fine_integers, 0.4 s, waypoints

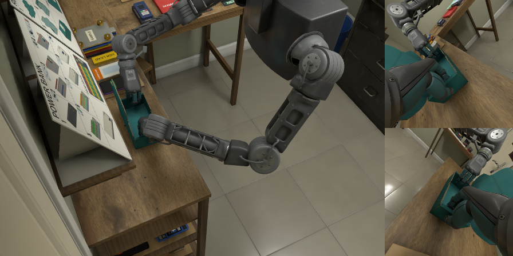R 499 -205 844, 14 -2 -99, 9 100 -1, 4, tips 15 40 121, 23 59 125, 6 59 124, -10 43 56. L 514 0 841, 14 -3 -99, 16 99 0, 4, tips 15 -39 123, 20 -58 124, 4 -58 125, -13 -56 121. Base. Camera 770 889 2110, -26 -54 -80, -90 43 0
49885,-20464,84378,1277,29956,-218,389,1512,4010,12140,2291,5870,12485,577,5927,12396,-984,4292,5558,51412,-46,84066,2376,29874,-237,382,1509,-3919,12290,2011,-5839,12448,413,-5764,12488,-1278,-5567,12126,0,0,0

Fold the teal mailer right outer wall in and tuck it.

49890,-17388,84267,1394,29962,-144,0,1891,6058,11194,2105,4620,12014,526,4677,11840,-980,4250,5584,51419,3260,84046,2334,29880,-208,0,1336,-6053,11356,1983,-4008,11638,473,-5273,12299,-1191,-4996,11861,-119,-2908,2
